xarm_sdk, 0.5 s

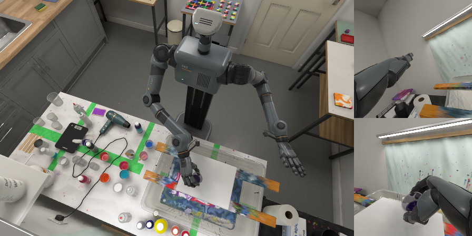R 603 218 337, 18 69 -70, 93 12 35, 47, tips 17 12 124, 26 75 125, 6 77 124, -15 74 121. L 363 611 355, 73 17 -67, -49 -55 -67, 28, tips 58 -103 74, 33 -143 97, 6 -153 101, -22 -144 97. Base. Camera 804 178 1365, -42 -18 -89, -41 91 1
right.set_servo_cartesian([603.4, 218.4, 337.3, 153.4, -38.2, 114.6])
right.set_gripper_position(420)
right.move_thumb(16.9, 11.9, 123.6)
right.move_index(26.1, 75.2, 125.0)
right.move_middle(5.6, 76.5, 124.3)
right.move_ring(-15.0, 73.8, 121.0)
left.set_servo_cartesian([363.2, 611.4, 355.3, -134.7, -18.6, -59.6])
left.set_gripper_position(251)
left.move_thumb(57.6, -103.1, 73.7)
left.move_index(33.3, -142.7, 97.0)
left.move_middle(5.6, -153.1, 101.2)
left.move_ring(-21.9, -144.2, 97.3)
base.move(0.0, 0.0, 0.0)

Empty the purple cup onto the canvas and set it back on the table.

right.set_servo_cartesian([595.8, 225.0, 326.8, 141.9, -15.6, 119.4])
right.set_gripper_position(288)
right.move_thumb(17.1, 24.5, 122.6)
right.move_index(25.3, 69.2, 123.5)
right.move_middle(5.6, 72.5, 123.5)
right.move_ring(-14.7, 72.1, 120.9)
left.set_servo_cartesian([363.0, 611.5, 355.4, -134.6, -18.6, -59.6])
left.set_gripper_position(254)
left.move_index(33.3, -143.0, 97.0)
left.move_ring(-22.0, -144.7, 96.6)
base.move(-0.1, 0.0, 0.0)
